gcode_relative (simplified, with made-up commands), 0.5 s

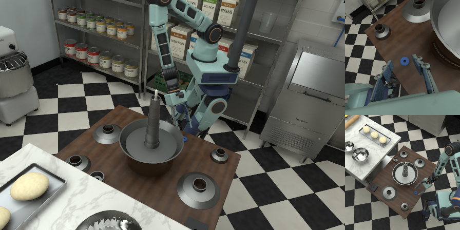R 189 301 79, -25 53 -81, 90 43 0, 65. Base. Camera 537 1191 866, -24 -76 -60, -97 21 12

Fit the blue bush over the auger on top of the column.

G91 G1 X-2.5 Y3.1 Z-12.8 A-0.2 B0.4 C0.4 S65.0
